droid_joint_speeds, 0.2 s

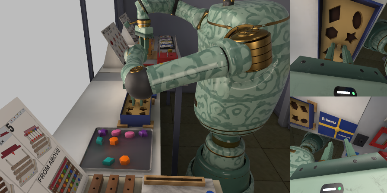R joints 122 66 -103 126 140 -112 66, 380 -281 1072, 0 0 -100, 50 -87 0, 36. L joints 82 12 -88 101 111 -112 33, 402 -11 912, 0 0 -100, -100 3 0, 24. Torso joints 325. Base. Camera 332 873 1367, 4 -90 -43, -100 -3 -1

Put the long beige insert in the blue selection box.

[0.00, 0.00, 0.00, 0.00, 0.00, 0.00, 0.00, 0.67, 0.29, 0.02, 0.02, 0.10, 0.33, -0.06, 0.20, 0.78, 0.000, 0.000, 0.000, 0.00]
